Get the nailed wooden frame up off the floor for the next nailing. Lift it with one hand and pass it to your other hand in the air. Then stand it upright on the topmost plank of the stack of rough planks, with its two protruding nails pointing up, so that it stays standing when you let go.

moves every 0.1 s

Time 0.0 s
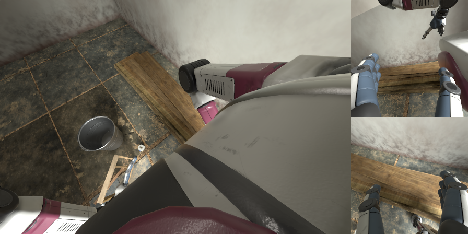C567 R568650293531573561588503452126t500425645i523574647m500574647r477574647e515580323 L465646246565507576570534437126t500576645i523426647m500426647r477426647e396572224 E460567

hold
E510498
E534493
E563487
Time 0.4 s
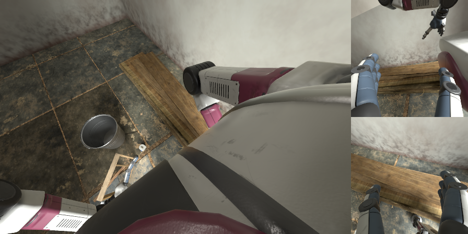C566 R572651287535573558584503446126t500425645i523574647m500574647r477574647e522580322 L466646248570507571565534432126t500576645i523426647m500426647r477426647e395573232 E465566

E581483
E576484
E551489
hold
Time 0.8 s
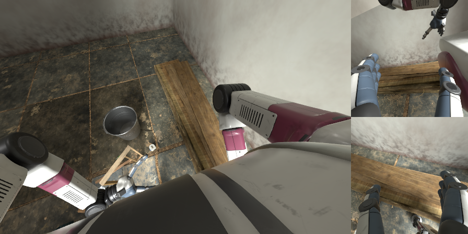C562 R584652262551573546565503424126t500425645i523574647m500574647r477574647e546581310 L471647256588507548543534416126t500576645i523426647m500426647r477426647e399574261 E482562

hold
hold
hold
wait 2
L491501499497497501500t500496500i500504500m500504500r500504500
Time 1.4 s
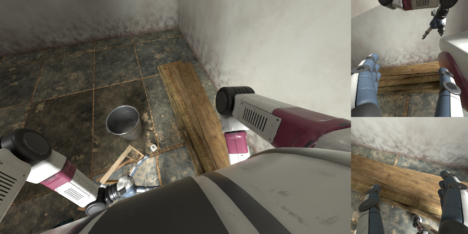C562 R584652261552573545563503423126t500425645i523574647m500574647r477574647e548581309 L471647257589507546541534415126t500576645i523426647m500426647r477426647e400574263 E483562

L481503498495495502500t500488500i500512500m500512500r500512500
L468507494493492502500t500488500i500512500m500512500r500512500
L458511490491491502500t500490500i500511500m500511500r500511500
L451516486490490502500t500493500i500511500m500511500r500511500
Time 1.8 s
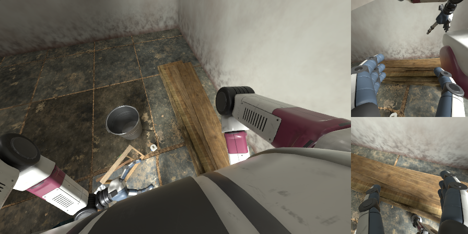C562 R584652261552573545563503423126t500425645i523574647m500574647r477574647e548581309 L459650254583514554549527417107t500564645i523439647m500439647r477439647e393573258 E483562

L449518485491491503500t500494500i500511500m500511500r500511500
L449520484492492503500t500494500i500511500m500511500r500511500
L450521483493492503500t500493500i500511500m500511500r500511500
L451523483493492502500t500492499i500511500m500511500r500511500
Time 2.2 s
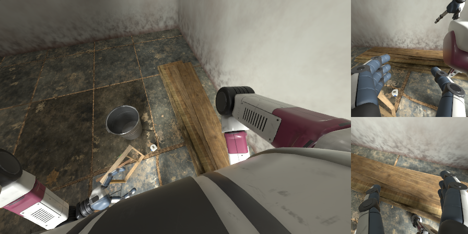C562 R584652261552573545563503423126t500425645i523574647m500574647r477574647e548581309 L438659248576524561558519421088t500557646i523452647m500452647r477452647e386574249 E483562

L451524482493492502500t500491499i500504500m500504500r500504500
L452524483493492502500t500491500i500505500m500505500r500505500
L452525483493492503500t500490500i500504500m500504500r500504500
L453526484492492503500t500494500i500500499m500500499r500500499
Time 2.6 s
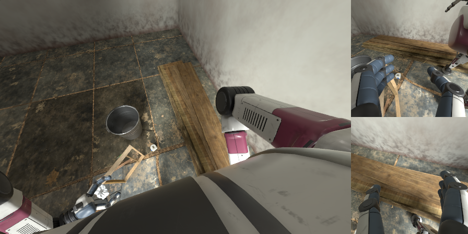C562 R584652261552573545563503423126t500425645i523574647m500574647r477574647e548581309 L417669240568532566566513426072t500548645i523459647m500459647r477459647e382579238 E483562

L453528484492492503500t500493499i500505499m500505499r500505499
L454530486492492503500t500499500i500501500m500501500r500501500
L455531487492491503500t500499500
L458533490491490503500t500486499i500507500m500507500r500507500
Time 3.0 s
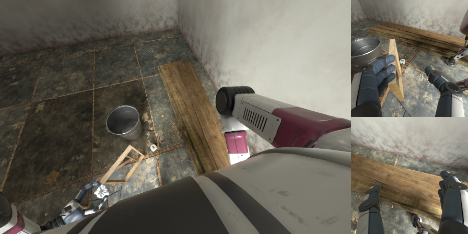C562 R584652261552573545563503423126t500425645i523574647m500574647r477574647e548581309 L398681234560542569573507432066t500544645i523461646m500461646r477461646e383586226 E483562

L462535493490489504500t500497500i500501500m500501500r500501500
L473533499489489504500t500492499i500504500m500504500r500504500
L484528504490489504500t500503500i500497500m500497500r500497500
L494522508492491503500t500503500
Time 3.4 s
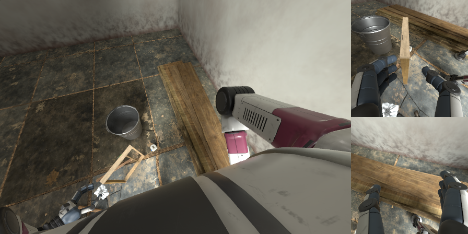C562 R584652261552573545563503423126t500425645i523574647m500574647r477574647e548581309 L385694233548554569582501443055t500537645i523464646m500464646r477464646e386593217 E483562

L500515509494494503500
L503508506
L502503502499499501500
hold
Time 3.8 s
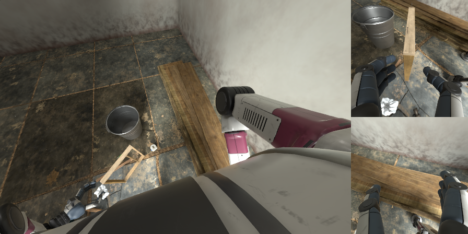C562 R584652261552573545563503423126t500425645i523574647m500574647r477574647e548581309 L385699235542559569585500447061t500540645i523462646m500462646r477462646e387593219 E483562

L500500500
hold
hold
hold
L503505507t500495500i500505500m500505500r500505500
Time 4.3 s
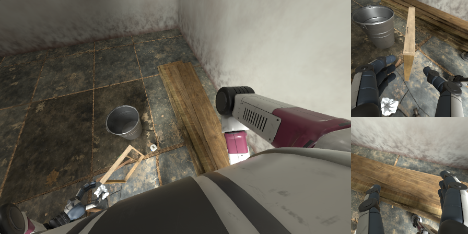C562 R584652261552573545563503423126t500425645i523574647m500574647r477574647e548581309 L385699235542559569585500448061t500540645i523462646m500462646r477462646e387593219 E483562

L506511514
L508514518t500495500i500505500m500505500r500505500
L508514516t500495500i500505500m500505500r500505500
L508511514t500495500i500505500m500505500r500505500
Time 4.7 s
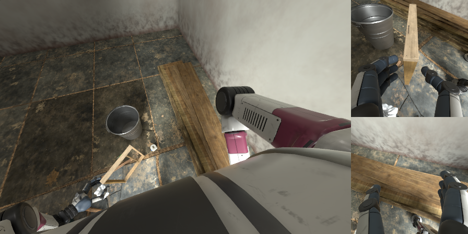C562 R584652261552573545563503423126t500425645i523574647m500574647r477574647e548581309 L389704242543559569585500447050t500535645i523467647m500467647r477467647e392597219 E483562

L506508510t500495500i500505500m500505500r500505500
L503504505t500495500i500505500m500505500r500505500
Lt500495500i500505500m500505500r500505500
Lt500495500i500505500m500505500r500505500
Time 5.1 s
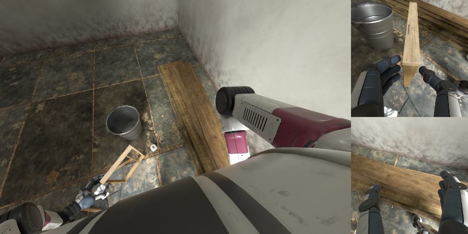C562 R584652261552573545563503423126t500425645i523574647m500574647r477574647e548581309 L390706244542559569585500447039t500530645i523473647m500473647r477473647e394599219 E483562

Lt500495500i500505500m500505500r500505500
Lt500495500i500505500m500505500r500505500
Lt500495500i500505500m500505500r500505500
Lt500495500i500505500m500505500r500505500
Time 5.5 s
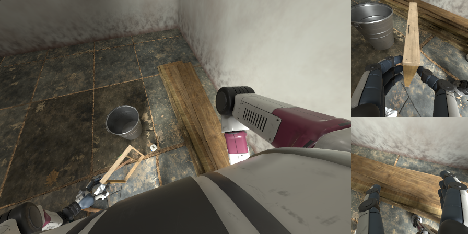C562 R584652261552573545563503423126t500425645i523574647m500574647r477574647e548581309 L390706244542559569585500448028t500524645i523479647m500479647r477479647e394599219 E483562

Lt500495500i500505500m500505500r500505500
Lt500498500i500505500m500501500r500505500
Lt500501500i500505500r500505500
Lt500501500i500505500r500505500
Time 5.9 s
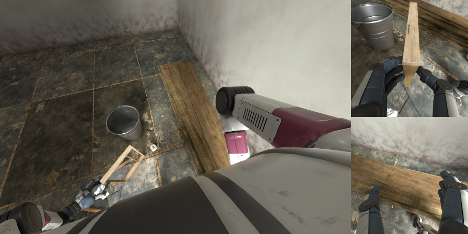C562 R584652261552573545563503423126t500425645i523574647m500574647r477574647e548581309 L390706244542559569585500448027t500523645i523484647m500479647r477484647e394599219 E483562

Li500505500r500505500
Li500505500r500505500
Li500505500r500505500
Lt500492498i500503499m500503499r500503499
L500501500t500479492i500508496m500510497r500509496
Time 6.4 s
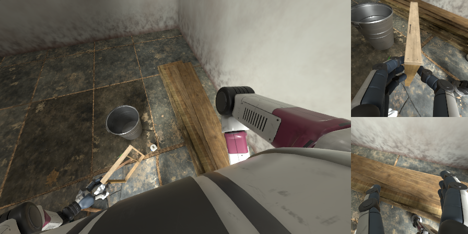C562 R584652261552573545563503423126t500425645i523574647m500574647r477574647e548581309 L390706244542559569585500448025t500524645i523489647m500481646r477487647e394599219 E483562

Lt500467484i500514493m500516494r500515493
Lt500466482i500516492m500517494r500519491
Li500516492m500517493r500520490
Lm500518493r500521490
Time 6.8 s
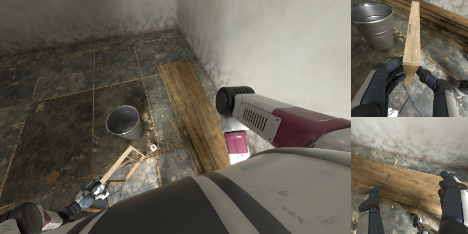C562 R584652261552573545563503423126t500425645i523574647m500574647r477574647e547581309 L390706244542559569585501448022t500521644i523490646m500482646r477486647e394599219 E483562

Li500516493
hold
hold
R495499504500497500500t500508500i500492500m500492500r500492500 L501496500
R490499508501493500500t500512500i500488500m500488500r500488500 L501491500
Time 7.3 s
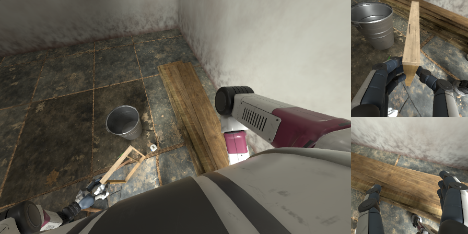C562 R583651262550573546565503424123t500429646i523569647m500569647r477569647e547581309 L390705244542559569585501448022t500521644i523489646m500482646r477486647e393598220 E483562

R484498512501488500500i500489500m500489500r500489500 L501485502500502499500
R479498516502485501500t500509499i500490499m500490499r500490499 L502480503500504499500e484480516
R475497519502483501500t500507499i500489499m500489499r500489499 L504477505501506499500
R474497519502481501500t500506500i500489500m500489500r500489500e464494493 L505476506501507499500
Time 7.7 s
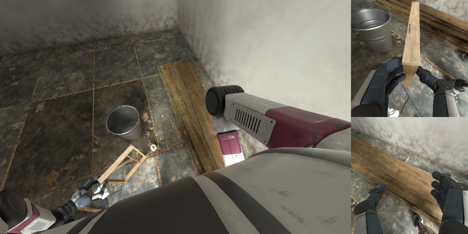C562 R574651269538572558580505441097t500440645i523555646m500555646r477555646e538580308 L391697246546559566582500443022t500521644i523489646m500482646r477486647e387590227 E483562

R475498519502480500500t500506500i500488500m500488500r500488500e462494491 L507478507501508499500
R476498518502480500500t500507500i500487500m500487500r500487500e468494491 L508479508501508499500
R476498518503481501500t500508500e475493492 L509480510501509499500
R477498517503481501500t500509500i500495500m500495500r500495500e477493492 L509481511501509499500
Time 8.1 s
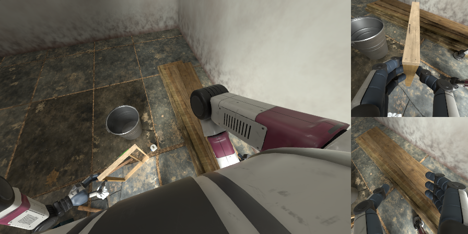C562 R563650277520570568594507466078t500446645i523542646m500542646r477542646e525577304 L394688249553559560575500433022t500521644i523489646m500482646r477486647e383581236 E483562

R478498517502481500500t500510500i500497500m500497500r500497500e478493491 L510483511501509499500
R478498516502481501500t500510499e480493493 L512484511501509499500t500469484
R479498516502481501500t500503500i500497500m500497500r500497500e487494495 L513484512500509499500
R480499515502480501500t500513499i500491499m500491499r500491499e495495500 L513484514501508499500
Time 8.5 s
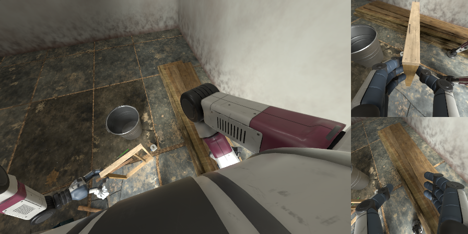C562 R553649283499568573599508493067t500455645i523539646m500539646r477539646e517574301 L399682254561559553566501425022t500521644i523489646m500482646r477486647e383574244 E483562

R480499514502480500500t500504500i500501500m500501500r500501500e502495505 L513485515501508499500
R481499514502481501500t500512499i500496500m500496500r500496500e507494508 L513487514501508499500
R482499514502481501500t500499500i500504501m500504501r500504501e508493509 L515487515501509499500r500522489
R482499513502481501500i500503500m500503500r500503500e508492509 L515487515501508499500
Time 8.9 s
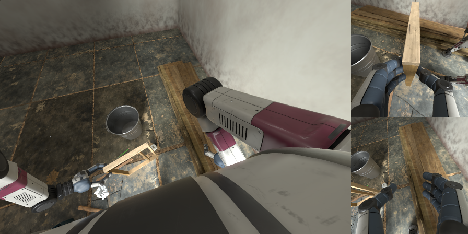C562 R545648289478566572597509521058t500462645i523537647m500537647r477537647e518571304 L405676260567559546556501417022t500521644i523489646m500482646r477486647e384568252 E483562

R483499512502481501500e508492510 L515488515500508499500
R484499513502480501500e508491510 L515488516500508499500
R484500512502480501500e508490510 L516489516500507499500
R485500511502481501500t500499500e509489510 L516489516501507499500
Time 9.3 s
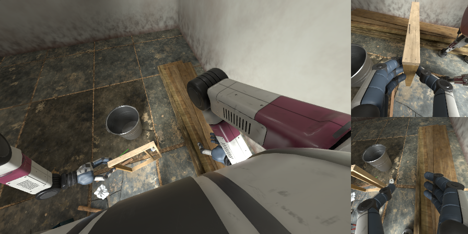C562 R537648294458564565587509548063t500459645i523540646m500540646r477540646e522567308 L412671266571559539547501412022t500521644i523489646m500482646r477486647e388562260 E483562

R485500510502481501500e510488510 L516490516501507499500
R486500510502480501500e510486511 L516490516501507499500
R487500509502480500500e510485511 L516491516501507499500
R487500509502481500500e510485511 L516491516501507499500
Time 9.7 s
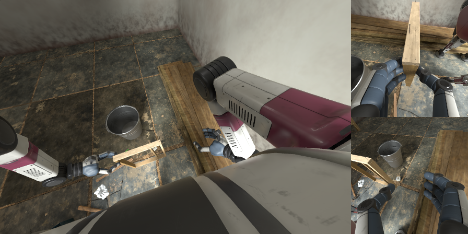C562 R531648298441562552570507571064t500459645i523540646m500540646r477540646e526561313 L419668273575558532538502407022t500521644i523489646m500482646r477486647e393558266 E483562

R488500508502481501500e512484511 L516491517500506499500
R488500508502481501500e511484510 L516491516500506499500
R489500507502480501500e501486505 L517491516501506499500
R489501506502480500500e492490500 L517493516501506499500
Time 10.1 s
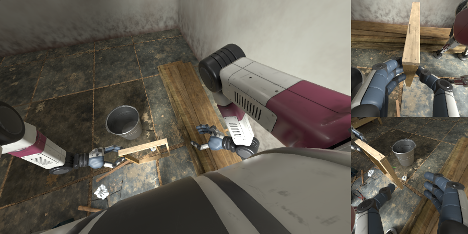C562 R526648300428559536548506588064t500459645i523540646m500540646r477540646e529555316 L425664280577558525530502405022t500521644i523489646m500482646r477486647e398554271 E483562

R489501506502481500500e496489502 L516493517500506499500
R490501506502481501500e499489503 L517493517500506499500
R491501505502481501500 L517492517501506499500
R491501504502481500500 L516493517501506499500
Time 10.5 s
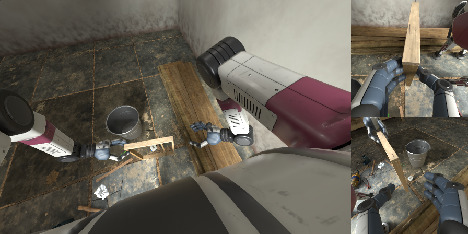C562 R521649302420558516522503598064t500459645i523540646m500540646r477540646e527552317 L432661287580558518521502402022t500521644i523489646m500482646r477486647e405551276 E483562

R492501503501482500500 L516494516500505499500
R493501503501483500500e495494499 L516494515500505499500
R494502502502485500500e502493503 L513494513500504499500t500469485r500523489
R495501501502487501500e502495502 L510496511500503499500
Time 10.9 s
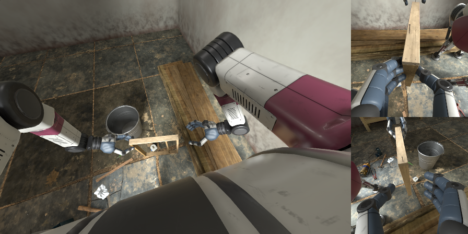C562 R519649303418558499499500600064t500459645i523540646m500540646r477540646e525549316 L438659292581558513515502401022t500521644i523489646m500482646r477486647e410549280 E483562

R496501501501490501500 L508497508501503499500
R497500501500493500500 L506497506
R499500500 L504498503
R500500500500499500500
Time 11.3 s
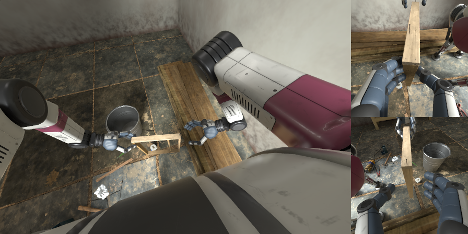C562 R518649303419557492490500599064t500459645i523540646m500540646r477540646e524549316 L441658295581557512512502401022t500521644i523489646m500482646r477486647e413548281 E483562

hold
hold
hold
hold
hold
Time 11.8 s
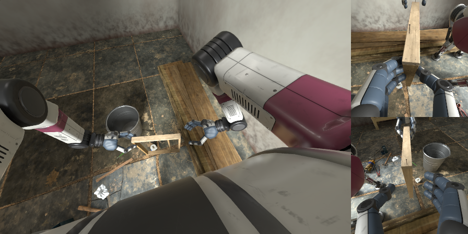C562 R518649303418557492490500599064t500459645i523540646m500540646r477540646e524549316 L441658295581557512512503401022t500521644i523489646m500482646r477486647e413548281 E483562

R490506497t500505500i500495500m500495500r500495500
R481511495500501499500e496501498
R475514494t500505500i500495500m500495500r500495500e499499500
R476513496t500505500i500495500m500495500r500495500e499500499
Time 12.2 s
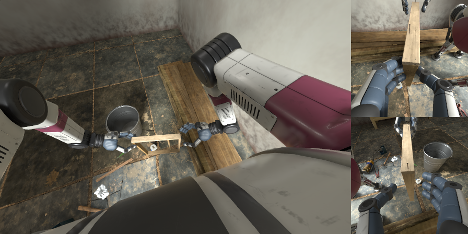C562 R510654301419558492491500600055t500463645i523535646m500535646r477535646e523549315 L441658295581558512513503401022t500521644i523489646m500482646r477486647e413548281 E483562

R480512497500500499500t500505500i500495500m500495500r500495500e501501500
R485509499t500505500i500495500m500495500r500495500e505499503
R493504500t500505500i500495500m500495500r500495500e506498504
R498501500t500505500i500495500m500495500r500495500
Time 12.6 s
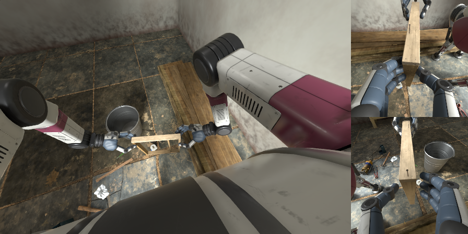C562 R505657300419559492491500600044t500468645i523530646m500530646r477530646e524549316 L441658294581557512513502401022t500521644i523489646m500482646r477486647e413548281 E483562

Rt500505500i500495500m500495500r500495500
Rt500505500i500495500m500495500r500495500
R500500500t500505500i500495500m500495500r500495500 L500500500t500470486m500519493r500524488
Rt500505500i500495500m500495500r500495500
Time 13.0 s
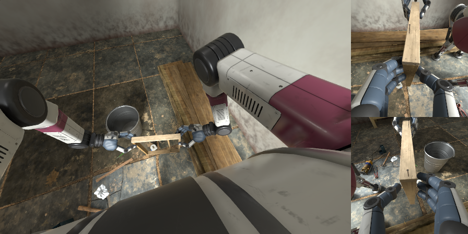C562 R505657300419559492491500600033t500473645i523524646m500524646r477524646e524549316 L441658295581557512513503401022t500521644i523489646m500482646r477486647e413548281 E483562

Rt500505500i500495500m500495500r500495500
Rt500505500i500495500m500495500r500495500
Rt500505500i500495500m500495500r500495500
Rt500505500i500495500m500499500r500495500
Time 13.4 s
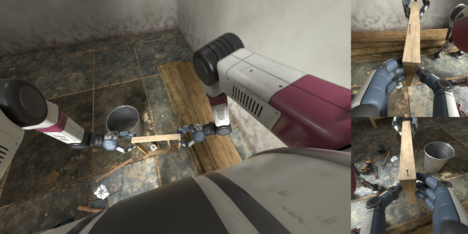C562 R505657300419559492491500600025t500478645i523519646m500521647r477519646e524549316 L441658295581557512512503401022t500521644i523489646m500482646r477486647e413548281 E483562

Rt500499500i500495500r500495500
Rt500499500i500495500r500495500
Ri500495500m500500499r500495500
R500500500500501500500i500495500r500495500
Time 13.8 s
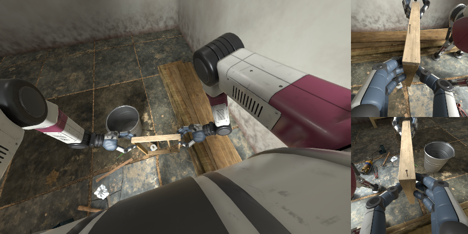C562 R505657300419559492491500600027t500476646i523513647m500521646r477515647e524549316 L441658295581558512512502401022t500521644i523489646m500482646r477486647e413548281 E483562

Ri500495500r500494500
Ri500500499r500494500
Ri500501499r500494499
Rr500493499
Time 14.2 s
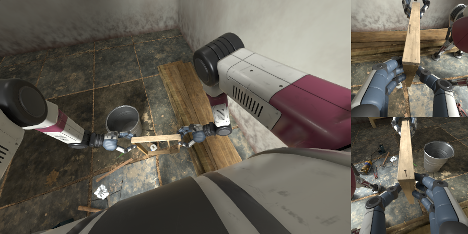C562 R505657300419559493492500600029t500475646i523513646m500521646r477512648e524549316 L440658295581558511512502401022t500521644i523489646m500482646r477486647e413548281 E483562

Rt500515495i500492498m500495499r500492497
Rt500527489i500485495m500488497r500486494
Rt500536481i500480492m500483494r500480490
Rt500532484i500483493m500487496
Rt500526488i500487495m500492497r500482492
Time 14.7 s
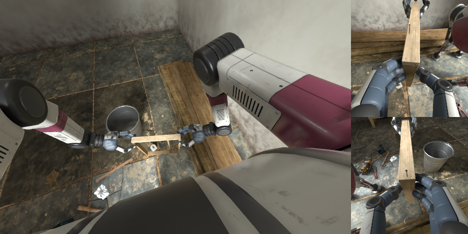C562 R505657300420559493492500600022t500478645i523510646m500517645r477512648e524549316 L441658295581558511512502401022t500521644i523489646m500482646r477487647e413548281 E483562

Rt500524489i500488495r500483492
Rt500527487i500486494m500490496r500481491 L500500500500500499500
Rt500530485i500484493m500488496r500479490
Rt500529486i500485493
Rt500524490i500488495m500492497r500482492 L500500500500500500500t500484495i500508497m500510497r500513495
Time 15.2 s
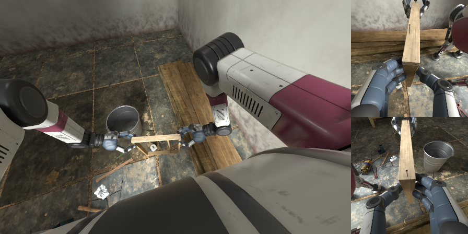C562 R505657300420559493492500600022t500478645i523510646m500518645r477513648e524549316 L440658294581558511512502401022t500521644i523489646m500482646r477487647e413548281 E483562

Lt500499500i500501500m500501500r500501500
Lt500501500i500499500m500499500r500498500
Lt500503500i500498500m500497500r500497500
Lt500503500i500497500m500497500r500495500
